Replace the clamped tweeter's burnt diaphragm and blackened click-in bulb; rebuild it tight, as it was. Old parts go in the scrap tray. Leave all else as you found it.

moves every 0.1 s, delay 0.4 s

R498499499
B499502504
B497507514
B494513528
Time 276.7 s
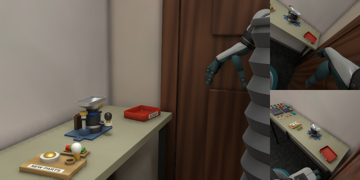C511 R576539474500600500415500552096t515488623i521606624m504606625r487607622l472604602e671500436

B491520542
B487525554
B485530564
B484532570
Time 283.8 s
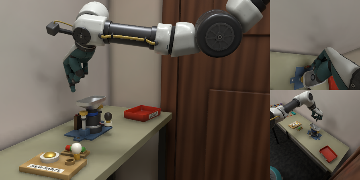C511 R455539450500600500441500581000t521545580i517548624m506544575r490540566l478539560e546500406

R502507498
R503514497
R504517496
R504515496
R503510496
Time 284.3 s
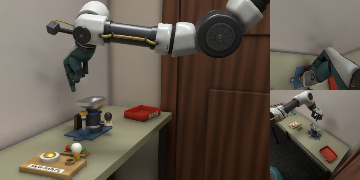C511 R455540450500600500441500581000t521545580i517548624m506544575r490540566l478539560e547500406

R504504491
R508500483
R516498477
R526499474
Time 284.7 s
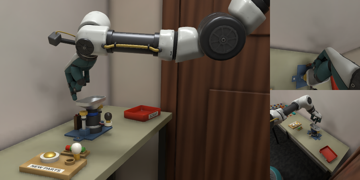C511 R456547448500600500441500581000t521545580i517548624m506544575r490540566l478539560e548501405

R535500479i501495499
R538497491i500498499
R537498505i500498499
R534499516i500498499
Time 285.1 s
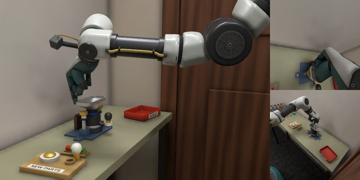C511 R460548442500600500441500581000t521545580i516552626m506544575r490540566l478539560e555507401

R526499526i500498500
R518498532
R505498535i500499500
R494497535i500502501
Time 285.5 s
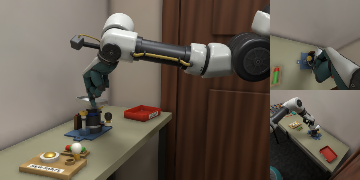C511 R475548440500600500441500581000t521545580i517547624m506544575r490540566l478539560e569514405

R482497530i500502501
R473498524i500503501
R466498513i499503501
R463499502i499503501
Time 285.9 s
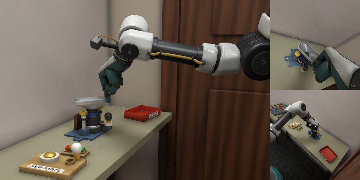C511 R480548454500600500441500581000t521544580i518544623m506544575r490540566l478539560e572511417

R464498489
R468498480i500502501
R478498471i500501500
R487498465
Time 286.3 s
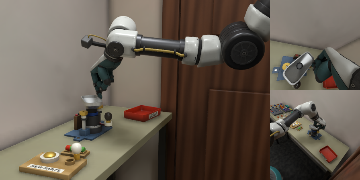C511 R469548463500600500441500581000t521544580i517547624m506544575r490540566l478539560e558504416

R500498462
R510497463
R522499469
R529498476i499503501
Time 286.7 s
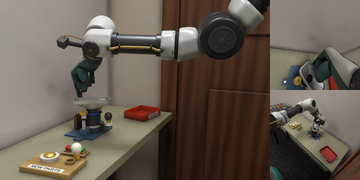C511 R457548454500600500441500581000t521544580i517549625m506544575r490540566l478539560e548501407

R536499487
R538498498
R536499511i500501500
R530498521i500499500
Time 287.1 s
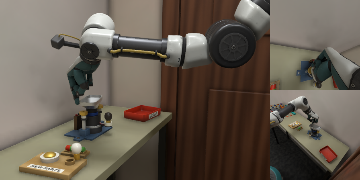C511 R462548440500600500441500581000t521544580i517547624m506544575r490540566l478539560e557509401

R521498529
R512498534
R500498536
R489498534
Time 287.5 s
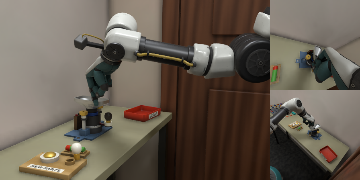C511 R476548441500600500441500581000t521544580i517548625m506544575r490540566l478539560e570514407

R477498527
R469498520
R464498507
R463498496
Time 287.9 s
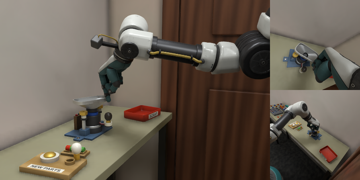C511 R480547455500600500441500581000t521544580i517547624m506544575r490540566l478539560e571510418

R466498484
R473498475
R483498467i500499500
R493497463
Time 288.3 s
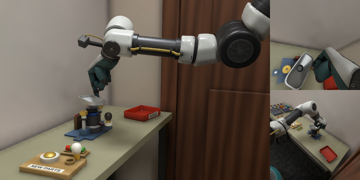C511 R467547462500600500441501581000t521545580i517549625m506544575r490540566l478539560e556503415

R506497463
R516498466
R526499472
R532499481
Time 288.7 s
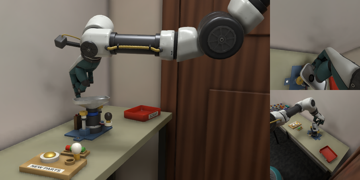C511 R456547452500600500441500581000t521545580i517549625m506544575r490540566l478539560e548501406

R537498494
R537498504
R533498516
R526499523
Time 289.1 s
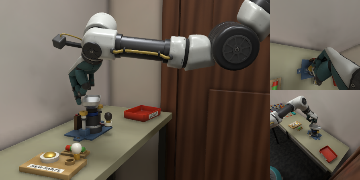C511 R464547439500600500441500581000t521544580i517547624m506544575r490540566l478539560e558510401

R517498524
R509498519
R503498510
hold
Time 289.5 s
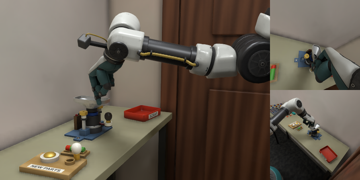C511 R478547443500600500441500581000t521544580i517547624m506544575r490540566l478539560e572514408

hold
hold
hold
R500493498
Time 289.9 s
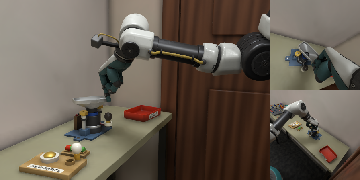C511 R481547450500600500441500581000t521544580i517547624m506544575r490540566l478539560e574513413

R499489497
R493487498
R484488500
R475491503
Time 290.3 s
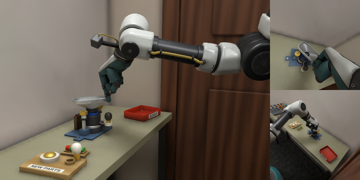C511 R481547450500600500441500581000t521544580i517547624m506544575r490540566l478539560e574513413

R470494506
R475496505
R484496504
R493498501
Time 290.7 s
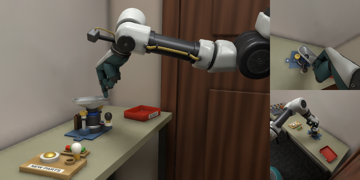C511 R477543450500600500441500581000t521544580i517547624m506544575r490540566l478539560e567510412

hold
hold
hold
R501498499
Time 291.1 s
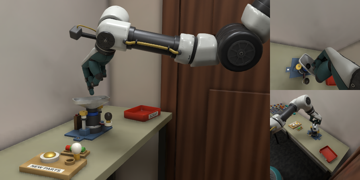C511 R467542452500600500441500581000t521544580i517547624m506544575r490540566l478539560e559507411

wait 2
Rt500500502i500504501
Rt499499516i498518504
Rt497482537i497538504
Rt495454542i498551500
Rt495448527i499542495l501500500
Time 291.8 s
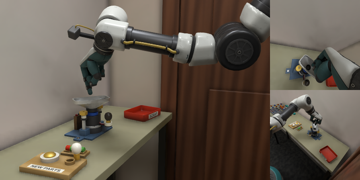C511 R467542452500600500441500581000t521544580i517548624m506544575r490540566l478539560e559507411

Rt497459507i501524495
Rt499480498
hold
hold
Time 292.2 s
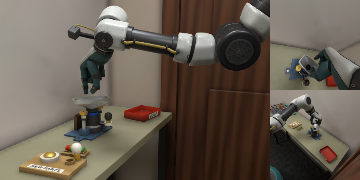C511 R467542452500600500441500581047t516507626i515595627m506544575r490540566l478539560e559507411

hold
hold
hold
R501501499500506500500t499508502i499496501
R501504499500511500500t499518502i499488501
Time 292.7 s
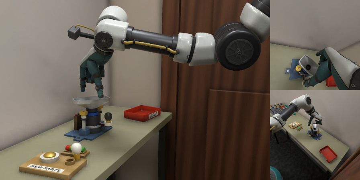C511 R467542452500600500441500581070t515488623i516602625m506544575r490540566l479539560e559507411

R501508499500512500500t500517501
R501509499500510500500t500512500i500493499
R501508499500506500500t500508500i500494499
R502506499t500502500i500501500
R502503500t501516499i501488500m500500498r500500498l500500499
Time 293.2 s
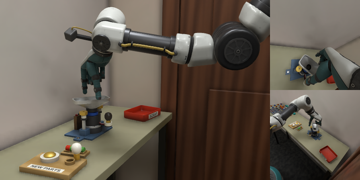C511 R467544452500600500451500587050t515503625i515591626m506544575r490540566l479539560e557506409

Rt500502500i500496500m500500499r500500499l501500500
Ri500498500
Ri500501499m500500501r500500501l500500501
hold
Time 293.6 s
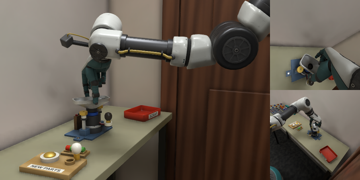C511 R467548452500600500456500590040t515510625i515587626m506544574r490540566l479539559e556506407

Rt500503500i500496500
Rt500504500i500495500
Rt500505500i500495500
Rt500504500i500495500
hold
Rt501512499i501488499m500500497r500500498l501501498
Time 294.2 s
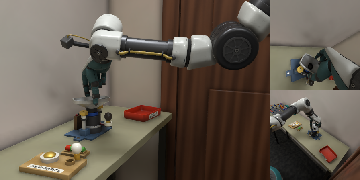C511 R467548452500600500456500590035t515512625i515581625m506544574r490540566l478539560e556506407

Rt502520496i502480496r500500497
Rt502522496i502479496m500500497l501500497
Rt501523495i502477495m500500497r500500497l501500497
Rm500500497r500500497
Rm500500497r500500497l500500498
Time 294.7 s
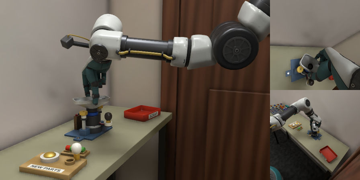C511 R467548452500600500456500590031t515515625i515578625m506544572r490540565l479540558e556506408

Rm500500497r500500497l500500498
hold
Rm500500497r500501497l500501498
R501496499
R501495499m500500497l500501498
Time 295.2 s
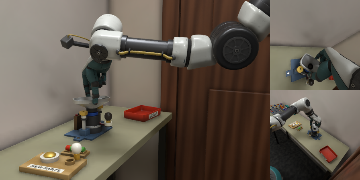C511 R467548452500600500456500590030t515515624i514577625m506544567r491540560l479540554e556506407

R501495499
Rm500501498r499501499l500501498
hold
hold
R501495499r500501499
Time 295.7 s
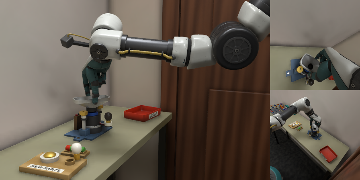C511 R467547452500600500456500590030t515515624i514577625m506544564r491541558l479541552e556506408

R501491499
R501487498500499500500
R502485496500496500500
R507482488500492500500
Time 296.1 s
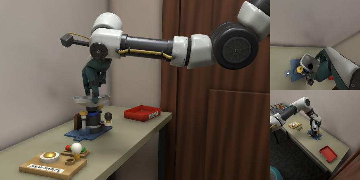C511 R467546452500600500456500590031t515515624i514577625m506545563r490541557l478541551e556506408

R514481478500488500500
R519486467500485500500
R523494460500483500500
R524502458500482500500
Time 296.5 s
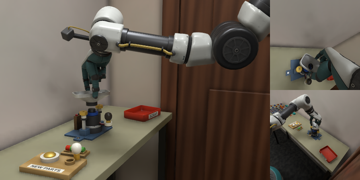C511 R468541450500600500451500587031t515515624i514577625m506545563r490542556l478542551e557507408

R521509462500482500500
R516522471500482500500t500523496i504477495r500501499
R510534482500483500500
R505542492499483500500
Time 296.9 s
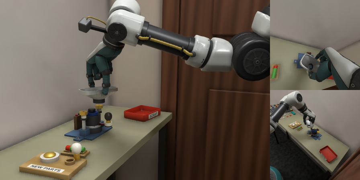C511 R477538436500600500432500573031t515515624i514577625m506545563r490542556l478542551e569514404

R502543497499483500500
R501535499500486500500
R501525499500491501500
R500515499500496501500
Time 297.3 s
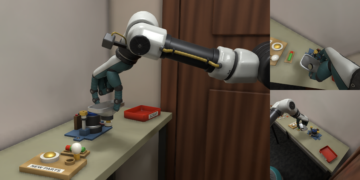C511 R481551427500600500416500554031t513515624i516577625m506545563r490543556l478542551e580518402

R500509499t503523496
hold
R500500499500500500500
Rt504523496i501478495
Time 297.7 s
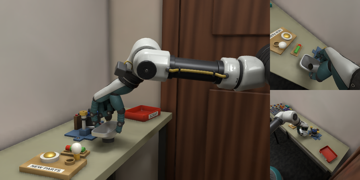C511 R482563427500600500409500541031t513515624i516577625m506545563r490543556l478542551e583518403

hold
hold
R501498499
Rt502517497i502483497
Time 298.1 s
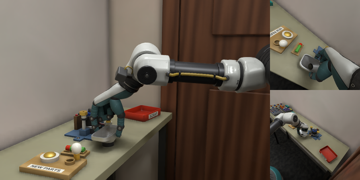C511 R481565427500600500409500541031t514515624i516577625m506545563r490543556l478542551e583518403

Rt500506499i500494499
R500497499t500499500i500501500
Rt500497500i500503500
Rt500495500i501505500
Rt500494500i500507500m500499505r500498504l500499504
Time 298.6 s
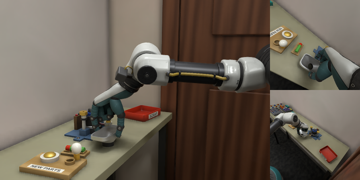C511 R482565427500600500409500541032t515515624i515577625m506545563r490543556l478542551e583518403

Rt500496500i500505500m500498507r500499503l500499503
R501495499m500499509r500498507l501498506
R501490500500499500500m500500506r500499504l500499503
R500483500500495500500t500501500i500499500m500501504l500500503
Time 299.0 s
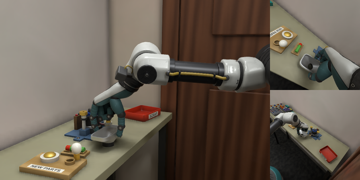C511 R482564427500600500409500541039t515510624i516583625m506544564r490542556l478541551e583518403

R500478501500490500500r500500502l500500503
R500474507500482500500r500500502l500500502
R500474514500474500500m500500501r500500502
R499478522500470500500r500500502l501500501
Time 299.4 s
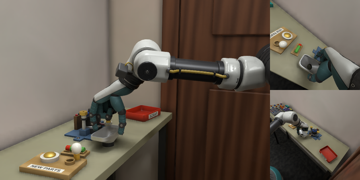C511 R482561427500600500408500539042t515508624i515585625m506543573r490540562l478540556e583518404

R498486527500469500500r500500502
R497493530500469500500
R498498530500470500500
R498501522499476500500
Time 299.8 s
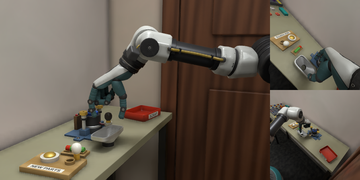C511 R481552433500600500400500507040t515509624i515585625m506544574r490540565l478539559e584513420

R499503513499484501500
R500502505500492501500
R501500501
hold
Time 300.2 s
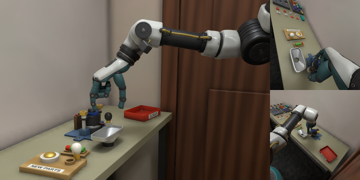C511 R480551444500600500406501466040t515509624i515585625m506544574r490540566l479539559e579503435

hold
hold
hold
hold
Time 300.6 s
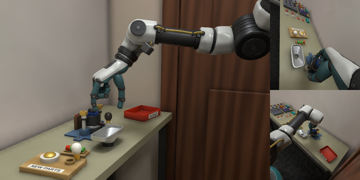C511 R480552446500600500408500460040t515509624i515585625m506544574r490540566l479540559e578501436

R500499499
hold
R500499499
hold
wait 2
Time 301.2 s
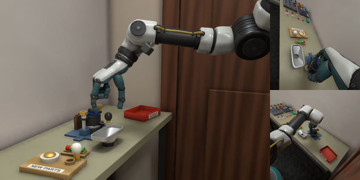C511 R480552446500600500408500460040t515509624i515585625m506544574r490540566l479540559e578502435

R501500499500499500500t500511500i500488500
R501501499
R501502499t500511500i500488500
R501503499t500503500
R501503499t500502500
R501503499t500503500
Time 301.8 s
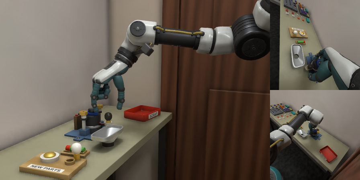C511 R480553446500600500409500459029t515516624i515576625m506544574r490540566l479540559e578502435

R501503500t500502500i500497500
R501503499t501509498i501490498m500500498r500500498l500500499
R501503499t500501500i499500500m500500501r499500500l500499500
R501503499i499503500m500500501
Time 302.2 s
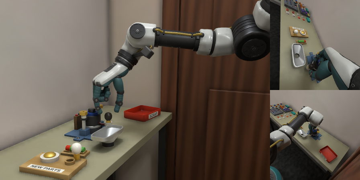C511 R480555446500600500409500459022t515521624i515571625m506544574r490540566l479540559e577502434

R501503499m500500501r500500501l500500501
R500503499
R500504499
R500505499
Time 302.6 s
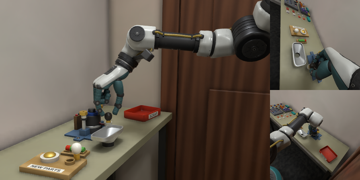C511 R480557446500600500409500459017t515524624i515568625m506544574r490540565l479539559e577502434

hold
R501500499
hold
hold
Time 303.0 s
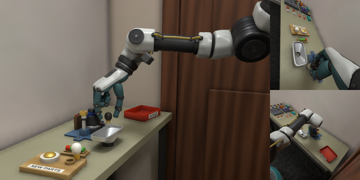C511 R480559446500600500409500459019t515523624i515571625m506544574r490540566l479539560e577503433

hold
hold
R501497499
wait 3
Rt500506500i500495500
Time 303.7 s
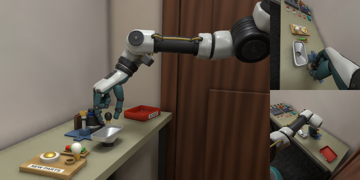C511 R480560446500600500409500459019t515523624i515571625m506544574r490540566l479539560e577503433

hold
Ri500495500
Rt500505500i500495500
Rt500504500i500495500
Rt500499500i501495500
Rt500504499i501496499
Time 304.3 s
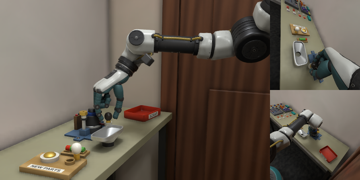C511 R480559446500600500409500459013t515528625i515567625m506544574r490540566l479539560e577503433

Rt501512496i502489496m500500497r500500498l500500498
Rt502519494i503483494r500500497l501500497
Rt502519494m500500497
Rt502519494i502483494m500500497r500500497l501501497
Rm500500497r500500497
Rt502518494m500500497l500500498
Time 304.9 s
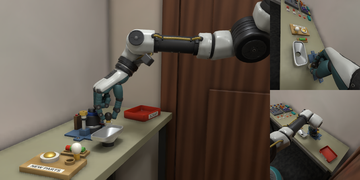C511 R480560446500600500409500459008t515530624i516563625m506544572r490540564l479539558e577503433

Rm500500497r500500497l500500498
hold
Rm500500497r500501497l500501498
R500495499
R500492499m500500497l500501498
